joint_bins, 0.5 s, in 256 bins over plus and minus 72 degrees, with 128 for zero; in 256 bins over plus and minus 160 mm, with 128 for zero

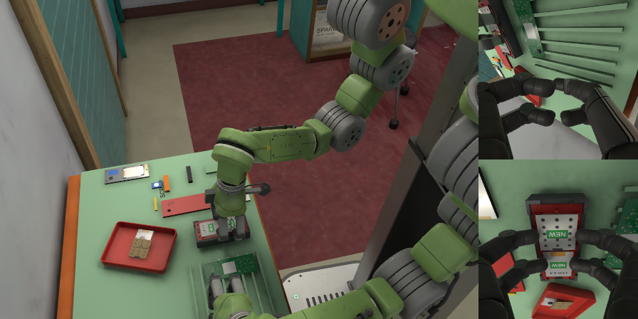R joints -25 -31 54 92 124 139 58, 387 -70 862, 12 0 -99, -5 100 -1, 37, tips 19 -27 131, 18 26 131, -18 20 128, -18 -20 128. L joints 18 -27 50 92 96 -140 -43, 430 141 911, 20 -61 -77, 16 79 -59, 0, tips 0 0 147, 18 -11 108, -18 -11 109, -18 11 109. Torso joints 713. Base. Camera 434 463 1664, -11 -67 -73, -98 18 -2

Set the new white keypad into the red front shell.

128 128 128 128 128 128 128 96 128 126 128 128 132 128 128 134 129 128 122 129 128 128 128 128 128 128 128 1 128 128 128 128 128 128 128 128 128 128 128 128 128 128 128 128
